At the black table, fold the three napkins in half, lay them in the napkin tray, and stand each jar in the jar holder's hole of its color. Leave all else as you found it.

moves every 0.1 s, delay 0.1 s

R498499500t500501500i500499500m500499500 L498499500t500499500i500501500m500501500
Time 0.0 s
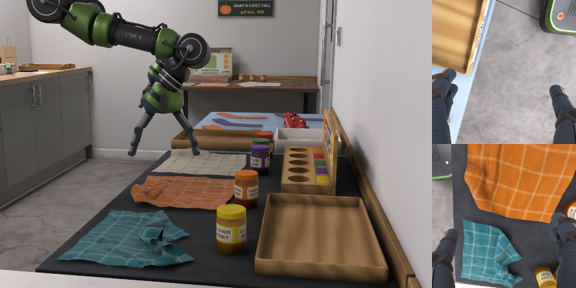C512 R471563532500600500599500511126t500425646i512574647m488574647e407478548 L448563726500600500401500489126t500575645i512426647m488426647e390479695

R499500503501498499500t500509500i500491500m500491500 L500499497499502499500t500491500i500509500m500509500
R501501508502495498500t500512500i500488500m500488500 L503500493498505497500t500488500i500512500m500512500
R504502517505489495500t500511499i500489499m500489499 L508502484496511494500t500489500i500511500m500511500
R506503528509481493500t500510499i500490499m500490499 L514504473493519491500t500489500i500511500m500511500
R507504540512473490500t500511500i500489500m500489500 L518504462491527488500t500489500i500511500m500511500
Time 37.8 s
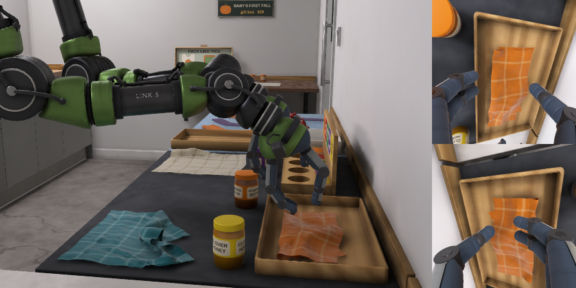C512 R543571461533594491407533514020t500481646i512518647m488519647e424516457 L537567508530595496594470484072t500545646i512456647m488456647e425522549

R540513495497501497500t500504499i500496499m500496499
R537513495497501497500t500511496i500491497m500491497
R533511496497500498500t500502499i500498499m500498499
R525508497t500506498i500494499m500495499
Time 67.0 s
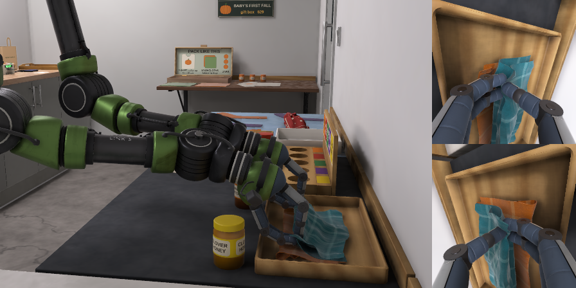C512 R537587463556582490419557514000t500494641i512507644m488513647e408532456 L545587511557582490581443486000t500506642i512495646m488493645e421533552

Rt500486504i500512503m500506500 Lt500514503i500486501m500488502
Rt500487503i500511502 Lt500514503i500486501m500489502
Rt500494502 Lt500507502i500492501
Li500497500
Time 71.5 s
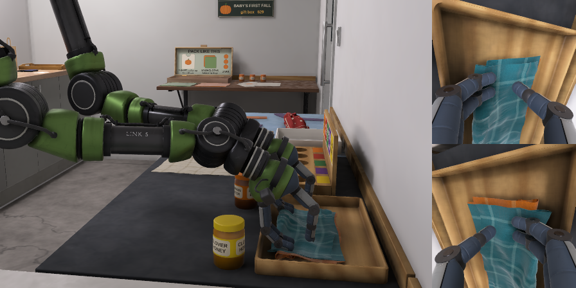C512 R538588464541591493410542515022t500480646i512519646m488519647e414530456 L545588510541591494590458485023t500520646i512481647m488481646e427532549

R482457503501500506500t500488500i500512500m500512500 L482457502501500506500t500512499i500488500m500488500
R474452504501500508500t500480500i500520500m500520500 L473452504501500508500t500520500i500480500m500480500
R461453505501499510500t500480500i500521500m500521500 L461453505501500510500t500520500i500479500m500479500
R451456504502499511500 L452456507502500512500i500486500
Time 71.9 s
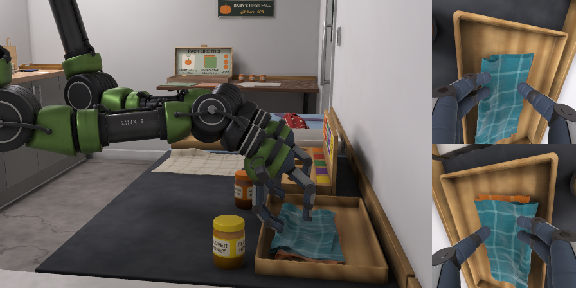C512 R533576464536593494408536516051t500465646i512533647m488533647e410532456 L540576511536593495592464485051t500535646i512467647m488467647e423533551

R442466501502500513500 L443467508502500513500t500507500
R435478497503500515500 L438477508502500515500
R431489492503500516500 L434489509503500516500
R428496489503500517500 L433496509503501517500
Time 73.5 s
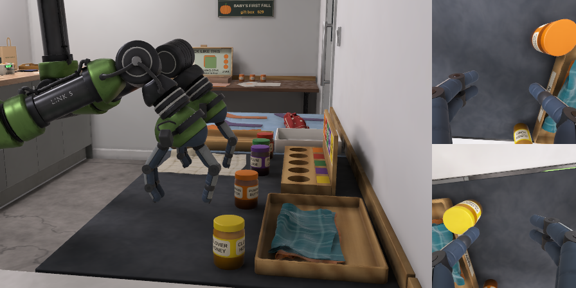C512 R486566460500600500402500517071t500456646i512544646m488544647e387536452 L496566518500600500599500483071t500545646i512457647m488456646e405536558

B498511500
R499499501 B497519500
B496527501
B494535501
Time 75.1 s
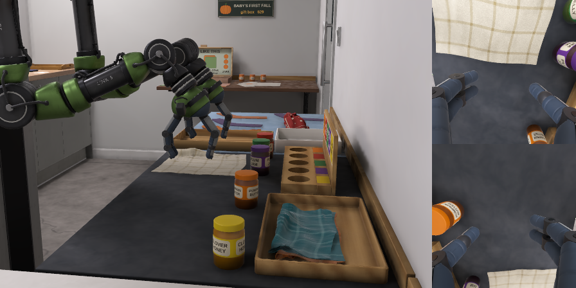C512 R486566547500600500401500516071t500456646i512544646m488544647e387536537 L495566604500600500599500484071t500545646i512457647m488456646e404536644

B488570501
B488567501
B490563501
B491558501
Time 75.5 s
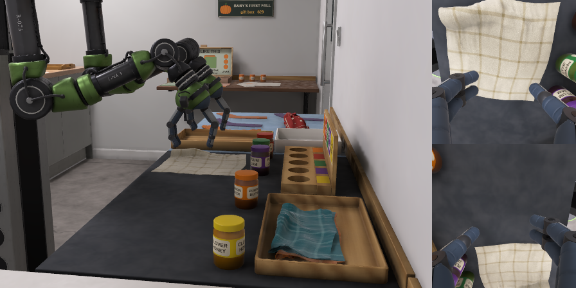C512 R486566575500600500401500516071t500456646i512544646m488544647e387536565 L495566633500600500599500485071t500545646i512457647m488456646e404536672

B492552501
B492546501
B493539500
B495531500
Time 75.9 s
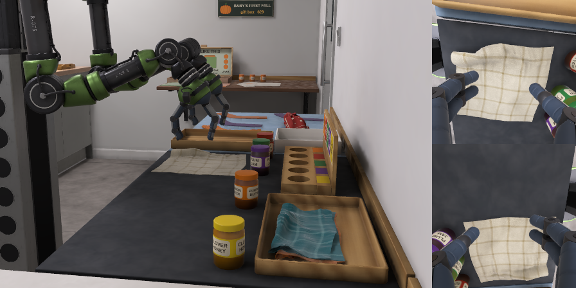C512 R486566595500600500401500516071t500456646i512544646m488544647e387536585 L495566653500600500599500485071t500545646i512457647m488456646e404536692

B496523500
B498516501
hold
hold
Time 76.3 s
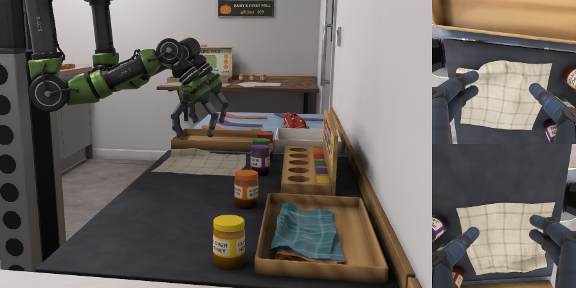C512 R486566603500600500401500516071t500456646i512544646m488544647e387536593 L495566661500600500599500485071t500545646i512457647m488456646e404536700

hold
hold
hold
hold
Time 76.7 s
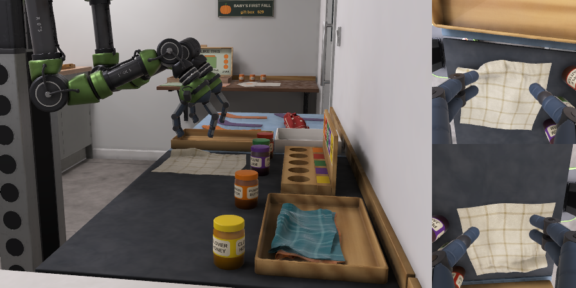C512 R486566602500600500401500516071t500456646i512544646m488544647e387536592 L495566660500600500599500485071t500545646i512457647m488456646e404536699

hold
hold
hold
hold
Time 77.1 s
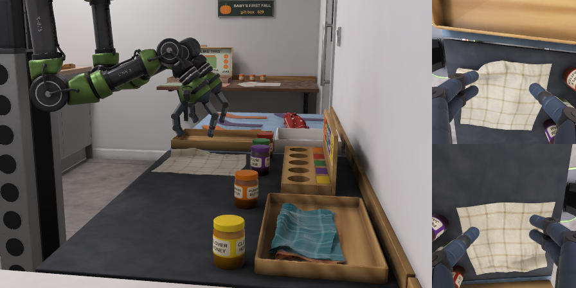C512 R486566602500600500401500516071t500456646i512544646m488544647e387536592 L495566660500600500599500485071t500545646i512457647m488456646e404536699

R499504501
R499511503
R499523506500501500500
R499535508
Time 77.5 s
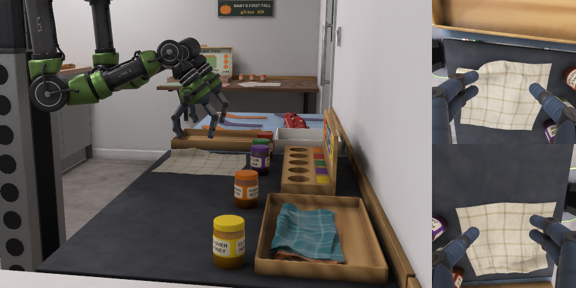C512 R486569603500600500401500516071t500456646i512544646m488544647e387536592 L495566660500600500599500485071t500545646i512457647m488456646e404536699

R499546510500501501500
R499552511500501501500
R499551509
R499546507500501500500
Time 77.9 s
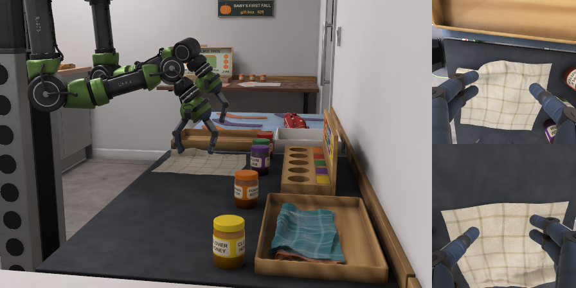C512 R486583606499600500401499517071t500456646i512544646m488544647e385536592 L495566660500600500599500485071t500545646i512457647m488456646e404536699

R499536505
R499527502
R499517501
R499510500
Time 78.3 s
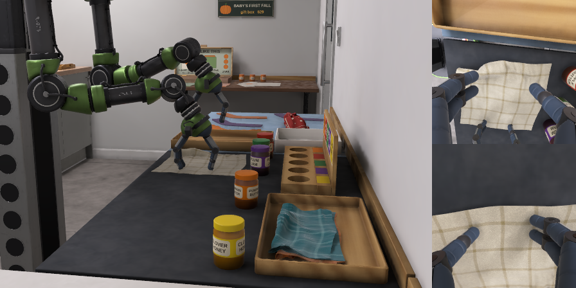C512 R486593607499600500402499518071t500456646i512544646m488544647e385536592 L495566660500600500599500485071t500545646i512457647m488456646e404536699

hold
hold
Rt500498500
hold
Rt500498499
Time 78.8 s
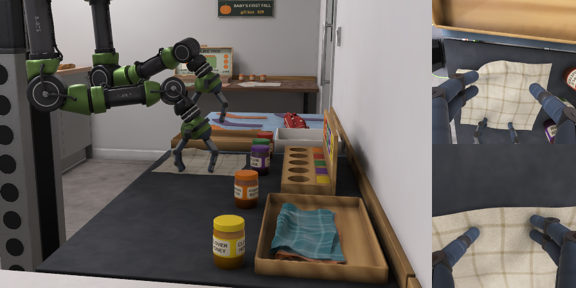C512 R486594607499600500402499518071t500456646i512544646m488544647e385536592 L495566660500600500599500485071t500545646i512457647m488456646e404536699

hold
L499500500
R498502498 L499502497
R498502495t500500501 L498506493
R497502490 L498513486500501500500
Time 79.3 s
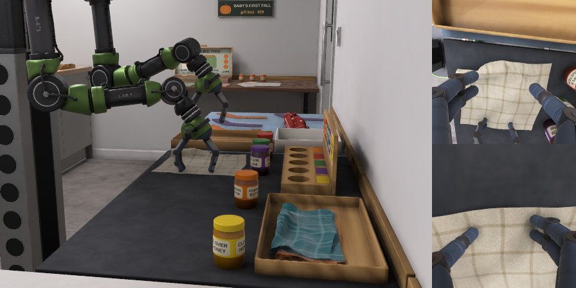C512 R486594607499600501402498518072t500455645i512544646m488544647e385536592 L495566660500600500599500485071t500545646i512457647m488456646e404536699

R496502484 L497520479
R495502479 L496526473500501501500
R494502477 L496528469500501501500
R494502476i500500501 L496528468500502501500
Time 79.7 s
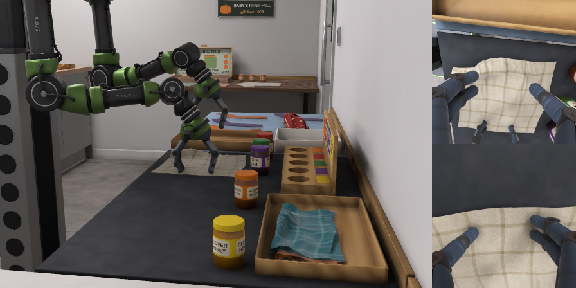C512 R486594603499600501402499518072t500455646i512544646m488544647e383536592 L494572654499600501599501484071t500545646i512457647m488456646e405536698

R495502477 L497527470
R496502481 L497522475
R496502485 L497517481
L498510489
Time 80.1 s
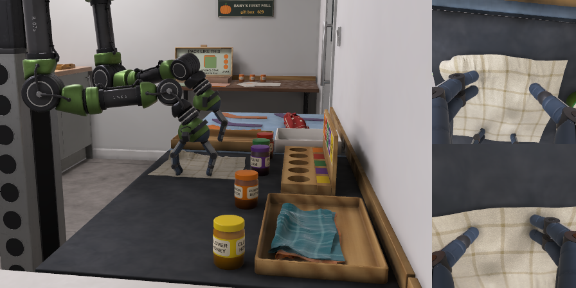C512 R485594597499600501402499518072t500455646i512544647m488544647e382536592 L493580645499600501598502483071t500545646i512457647m488456646e407535697

hold
hold
Rt500500499
hold
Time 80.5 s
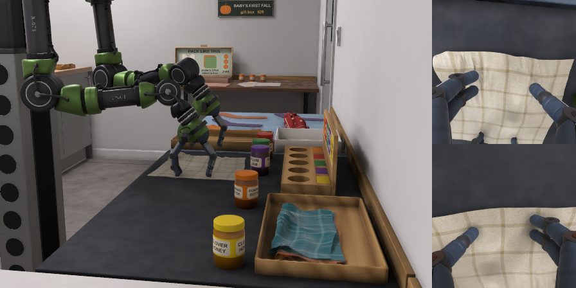C512 R485594595499600500402499518072t500455645i512544647m488544647e382536592 L493582643499600500598501483071t500545646i512457647m488456646e407535696

R498502498
hold
hold
Rt500500501 L499500499
Ri500501500
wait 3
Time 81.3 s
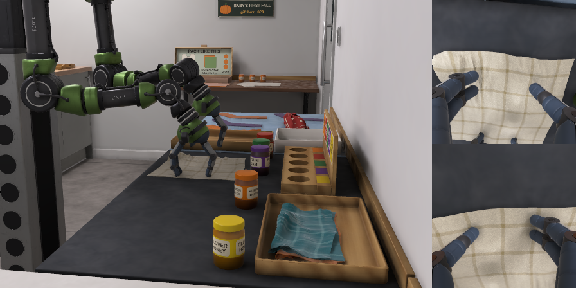C512 R485594595499600500402499518072t500455646i512544647m488544647e382536592 L493582643499600500598501483071t500545646i512457647m488456646e407535696

L500504500
L500510502
L500519503
Rt500499500 L500525504
L500528503
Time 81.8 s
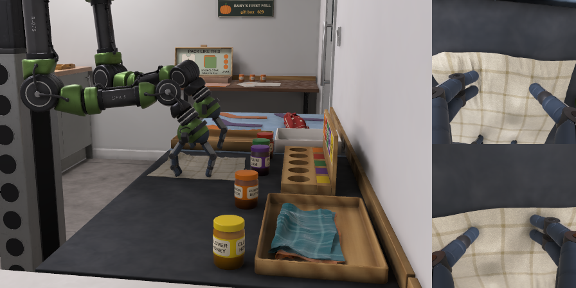C512 R485594595499600500402499518072t500455646i512544647m488544647e382536592 L493586643499600500598501483071t500545646i512457647m488456646e407535697

L500526502
L499519501
L499512501
L499506501
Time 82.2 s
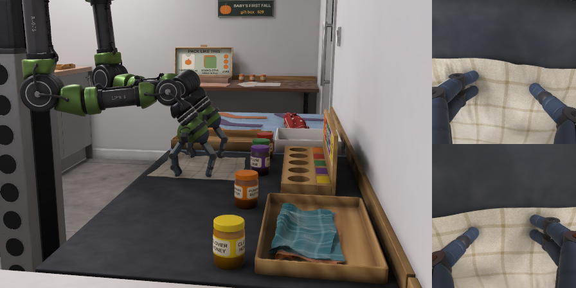C512 R485594595499600500402499518072t500455646i512544647m488544647e382536592 L493593644499600500598501483071t500545646i512457647m488456646e406536697

Rt500499499m500500499
hold
L499502500
Li500499500
Rt500500501m500500501
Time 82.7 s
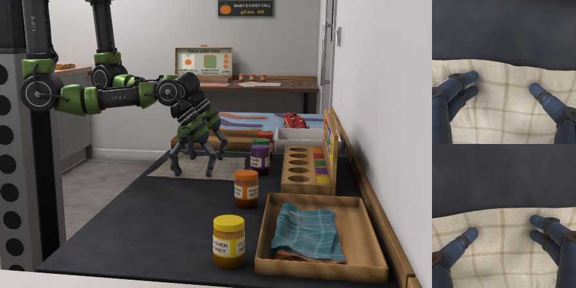C512 R485594595499600500402499518072t500455645i512544646m488544646e382536592 L494594644499600500598501483071t500545646i512456647m488456646e406536697

Rt500505501i500496500m500495501 Lt500496500i500504500m500504500
Ri500495500 Lt500495500i500505500m500505500
R498502499t500505500m500495500 Lm500505500
Rt500505500i500495500m500495500 Lt500495500m500505500
Rt500505500i500495500 Lt500495500i500505500m500505500
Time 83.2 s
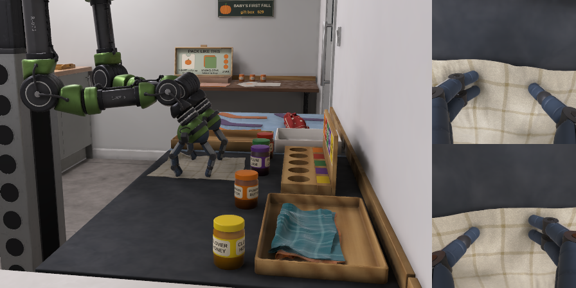C512 R485594595499600500402499518067t500458646i512541646m488542647e382536592 L494594644499600500598501483067t500543645i512457646m488460646e406536697

Rt500505500m500495500 Lt500495500i500505500m500505500
Rt500505500i500495500 Lt500495500i500500501m500505500
Rt500505500i500495500m500495500 Lt500495500i500499500m500505500
Rt500505500m500499500 Lt500495500m500505500
R498501500t500505500i500495500 Lt500495500m500505500
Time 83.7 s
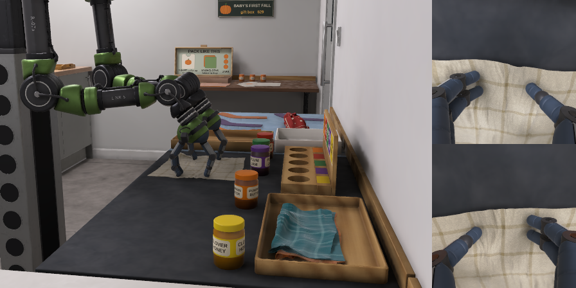C512 R485594595499600500402499518062t500460646i512539647m488540647e382536592 L494594644499600500598501483062t500540646i512458647m488464647e406536697

Rt500505500 Lm500505500
R498502500t500505500i500495500 Lt500495500
Rt500505500i500499500 L498502501500500500500t500495500m500505500
Rt500505500 Lt500495500m500505500
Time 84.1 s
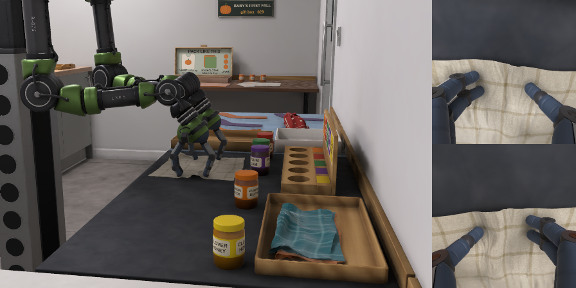C512 R485594595499600500402499518060t500463646i512538647m488540647e382536592 L494594644499600500598501482059t500538646i512458647m488465647e406536697

Rt500505500 Lt500495500m500505500
Rt500505500 Lt500495500m500501500
Rt500505500i500499500 Lt500495500
Rt500505500 Lt500495500
Rt500506500i500499500 Lt500494500m500501500
R497501500
R497502500 Lt500494500
Rt500506499 Lt500494499m500501500
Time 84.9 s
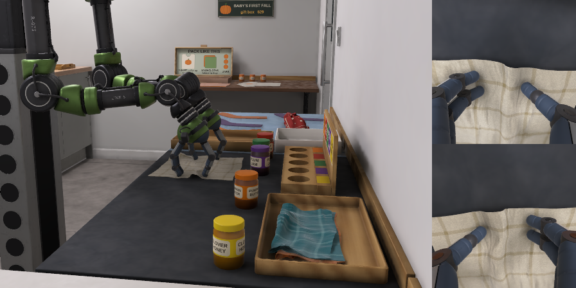C512 R485593595500600500402500518056t500467646i512539647m488540647e381536592 L494594644500600500598500482054t500533646i512457646m488465647e406536697

Rt500506499 Lt500494499
Lt500494499
Rt500505500m500501500 Lt500495500
Rt500505500 Lt500495500
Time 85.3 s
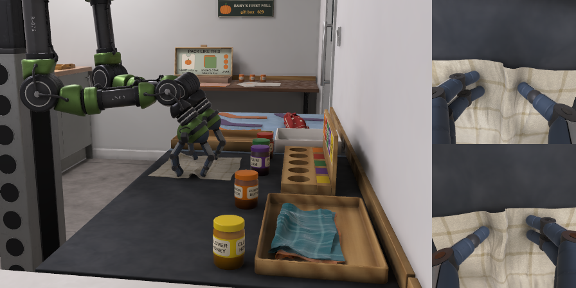C512 R485593595499600500402499518051t500471646i512539646m488540647e382536592 L494594644499600500598501483049t500527646i512458646m488465647e406536697

L498503501t500495500
Rt500505500 L498503501t500495500
Rt500505500 Lt500495500
Rt500506500 Lt500494500
hold
Rt500507499 L497502501t500493499
Rt500507499 Lt500493499
L496503501t500493499
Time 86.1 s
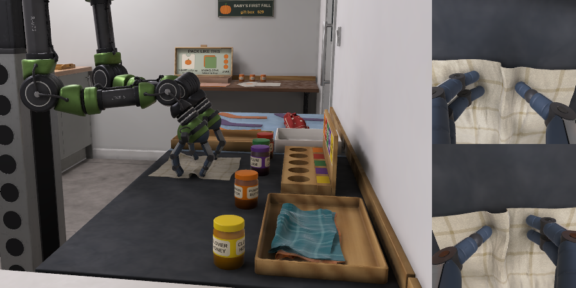C512 R485593595500600500402500518047t500475646i512539647m488540647e381536592 L494594644500600500598500482045t500523646i512458646m488465647e406536697

Rt500506500 L497503501t500494500
Rt500506500 Lt500494500m500499500
Lt500494500
R497503500t500507499i500501500 L497503501t500493499
Rt500508499 Lt500492499
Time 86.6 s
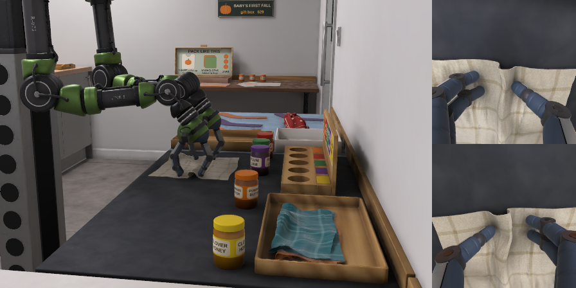C512 R485593595500600500402500518043t500479646i512538647m488540647e381536592 L494593644500600500598500482040t500518647i512458646m488465647e406536697

Lt500492499
R496502500t500507499 Lt500493499
Rt500507499 Lt500493499
Rt500507499 Lt500493499
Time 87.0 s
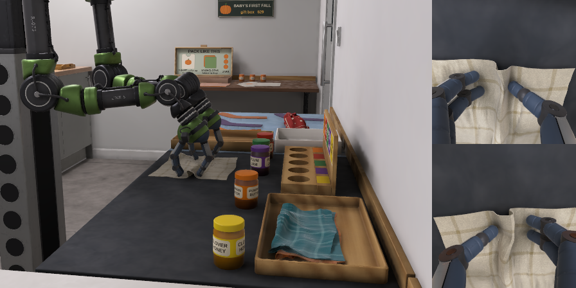C512 R485593595500600500402500518038t500485646i512539646m488540647e381536592 L494593644500600500598500482035t500513646i512458646m488465647e406536697

Rt500506499 Lt500493499
Rt500506500 Lt500493499
Rt500505500 Lt500493499
R497503501t500506500 L497502501t500494499
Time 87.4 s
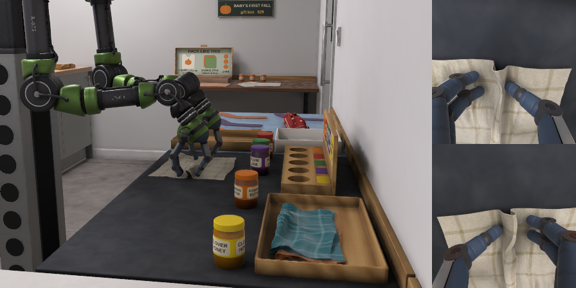C512 R485593595500600500402500518034t500489646i512539646m488540647e381536592 L494594644500600500598500482030t500508646i512458646m488465647e406536697

R497503501t500507499 Lt500494499
Rt500507499 L497503501
Rt500508499 Lt500496498i500504500m500503500
R497502500t500503499i500499500m500499500 Lt500494497i500507500m500506499
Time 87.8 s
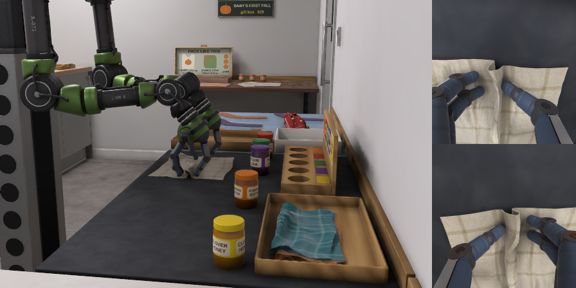C512 R485593595500600500402500518029t500493646i512539646m488540647e381536592 L494594644500600500598500482026t500504645i512458646m488465647e406536697

Rt500506497i500496500m500496500 Lt500492496i500508500m500508499
R497502500t500508496i500493500m500493500 Li500507500
Rt500508496i500492499m500492499 Li500507500m500505500
Rt500506497 Lt500498500i500507500m500503500
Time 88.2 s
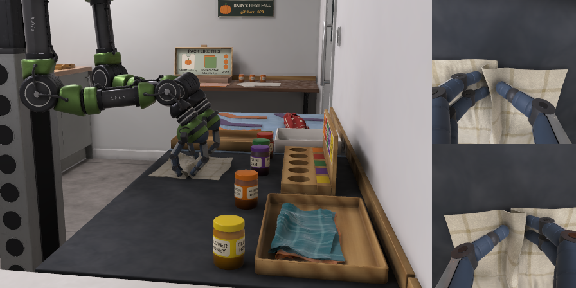C512 R484594595499600500402499518018t500501643i512536646m488536646e382536592 L493594644499600500598501483013t500497642i512461646m488473646e406536697

Ri500493499m500494499 Lt500498500m500503500
Rt500503500 Li500508500
Rt500502500i500495500m500497500 Lt500498500
Rt500502500i500495500m500497500 Li500509500m500502500
Rt500502500i500495500m500497500 Lt500498500
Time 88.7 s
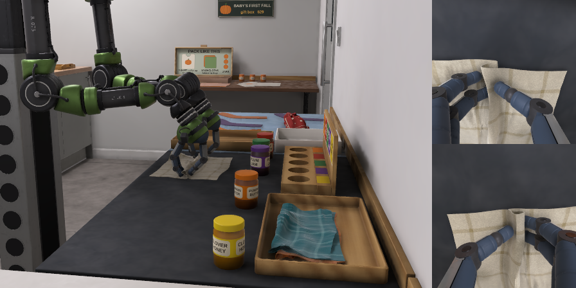C512 R484594595499600500402499518008t500505642i512531646m488530646e382536592 L493594644498600501598502483009t500495642i512461646m488475646e406536697

Rm500497500 Li500509499m500502499
Ri500496500m500497500
R499501500t500503498i500493499m500495499 Lt500497498i500512499m500504499
Rt500509494i500488498m500491498 Lt500491494i500516498m500508498
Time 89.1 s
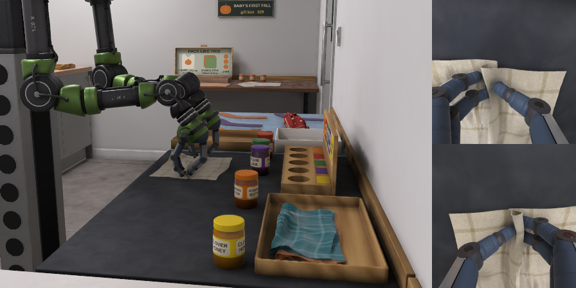C512 R484594595499600500402499518004t500507642i512528646m488527646e382536592 L493594644498600501598502483006t500493642i512463646m488477645e406536697

R499502500t500509494i500488498m500490498 Lt500491494i500517498m500509498
Ri500490497 Li500514498m500508498
Ri500491498m500492498 Li500512498m500509497
R500501500 Lm500510498
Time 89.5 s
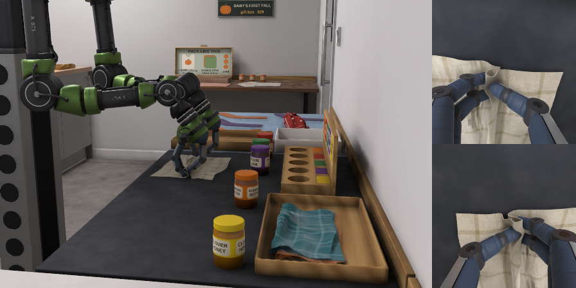C512 R484594595499600500402499518000t500511638i512523645m488523645e382536592 L493594644499600500598501483000t500489639i512474645m488479645e406536697

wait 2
Li500507499m500510497
hold
R500499500 L500499501
R500495500 L500495501
R499486500 L500486501m500510497
R499475500 L499475501
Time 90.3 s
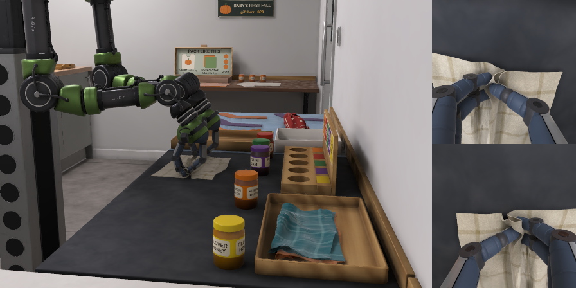C512 R484593595499600500402499518000t500511639i512522645m488522645e382536592 L493594644499600500598501483000t500489639i512477645m488479645e406536697

R498461500500500499500 L498461501m500510497
R499449500 L499449501499501499500
R502439500500501499500 L502439501
R508434499500501498500 L508434502499501498500
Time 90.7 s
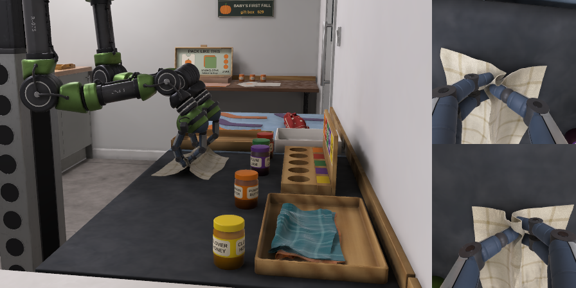C512 R484582595499600500402499518000t500511639i512522645m488522645e382536592 L493582644500600500598500482000t500490639i512477645m488479645e406536697

R517435499500500497500 L516434502500500497500
R526437500499500497500 L526437502500500497500
R536441500499499496500 L536441502500500496500
R544445501499499496500 L544445502500500496500
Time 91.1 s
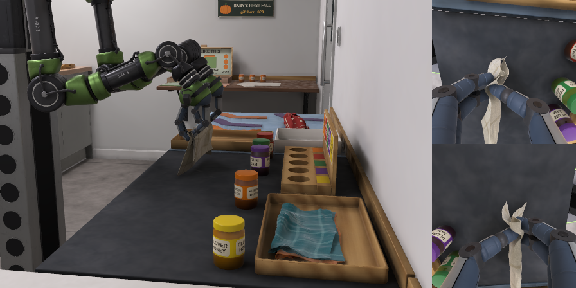C512 R490563595502600500402502518000t500511639i512522645m488522645e392535592 L499563645502600499598498482000t500490639i512478645m488479645e413535693

R551451501499499495500 L550451502499499495500
R556458501499499494500 L554458503499499494500
R561468501499499494500 L559469503499499494500
R565478502499499493500 L563478503499499493500
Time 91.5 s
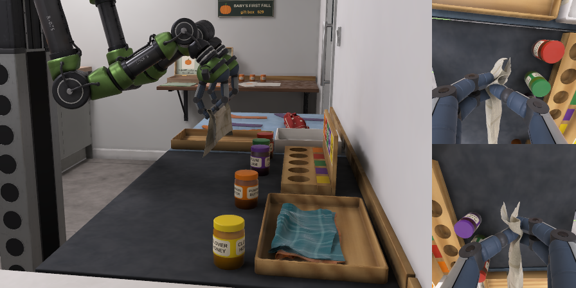C512 R505548595507600499402507517000t500511639i512522645m488522645e409532593 L514548645507600498598493483000t500490639i512478645m488479645e427531686

R568488502499499493500 L567487503499499493500
R571494502499499493500 L570493503499499493500
R573497501499499493500 L571497503499499493500
R574499501499499492500 L572499502499499492500
